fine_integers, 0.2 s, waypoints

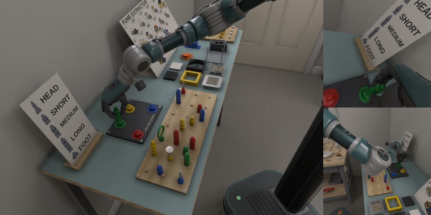R 607 -340 887, 0 -1 -100, 100 -5 0, 14, tips 15 33 124, 24 62 126, 5 61 126, -10 43 56, -22 42 51. Base. Camera 639 293 1487, -22 -69 -69, -93 36 -7
60678,-34005,88654,22722,21592,-109,1363,1492,3331,12421,2377,6246,12550,484,6142,12570,-1012,4254,5590,-2179,4191,5062,0,0,0

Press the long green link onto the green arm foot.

60696,-33935,92595,22729,21594,-108,1738,1493,3029,12364,2376,6443,12492,484,6392,12510,-1027,4281,5585,-2133,4181,5114,-5,1,-2
